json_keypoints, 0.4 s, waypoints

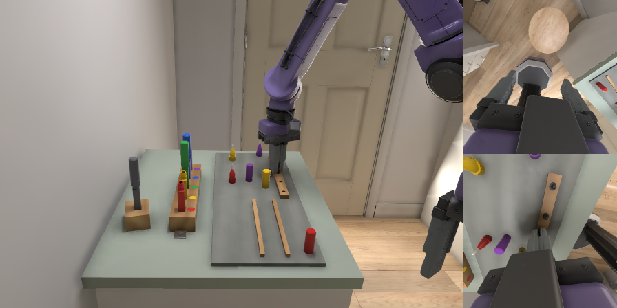R 261 -536 35, 0 0 -100, -98 22 0, 5. L 475 -7 165, 0 0 -100, 0 -100 0, 94. Camera 834 57 421, -54 -74 -40, -82 58 3
{"right": {"points": [261.2, -536.8, 155.5, 272.7, -539.1, 35.4, 248.8, -533.8, 35.6]}, "left": {"points": [474.8, -6.9, 285.1, 474.8, -63.9, 165.1, 474.8, 50.1, 165.1]}}

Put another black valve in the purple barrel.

{"right": {"points": [263.5, -538.3, 184.2, 272.9, -539.6, 64.1, 253.2, -536.1, 64.2]}, "left": {"points": [474.7, -6.7, 285.1, 474.7, -63.7, 165.1, 474.7, 50.3, 165.0]}}
